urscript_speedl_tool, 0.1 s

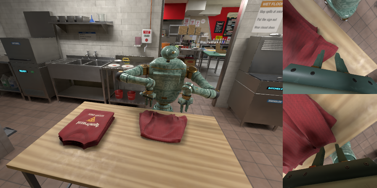R 76 583 989, 1 100 0, -77 0 64, 34. L 367 588 906, 0 100 0, 96 0 29, 34. Base. Camera 1467, 1 43 90, 100 -2 0

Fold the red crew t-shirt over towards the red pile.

speedl(in_tool([-0.006, 0.003, 0.032, 0.00, 0.00, -0.13]), a=5) # right
rq_move(175) # right
speedl(in_tool([0.004, 0.000, 0.036, -0.01, 0.00, 0.38]), a=5) # left
rq_move(176) # left
set_base([0.000, 0.000, 0.00])
